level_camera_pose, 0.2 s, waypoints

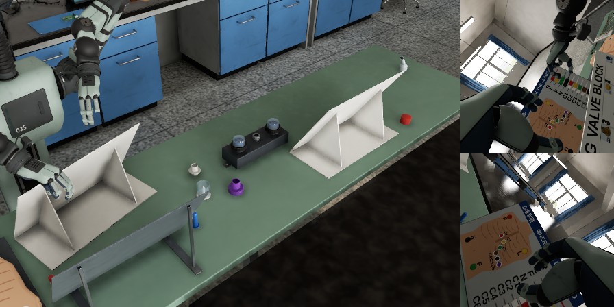R -424 815 856, 29 95 -9, 91 -31 -28, 29, tips 12 18 104, 20 60 105, 5 60 105, -8 34 56. L -389 733 1072, 6 95 -30, -20 31 93, 53, tips 13 -6 105, 20 -72 105, 5 -72 105, -8 -34 56. Base. Camera 1097, 0 62 78, 100 0 0
R394704464529595491591469472029t500500500i500500500m500500500r500500500 L403683518506595470480531593053t500500500i500500500m500500500r500500500 B500500500

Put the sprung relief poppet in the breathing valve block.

R386709457530595496594470486029r500500501 L403683518507595470480531593053i500499500r500499500
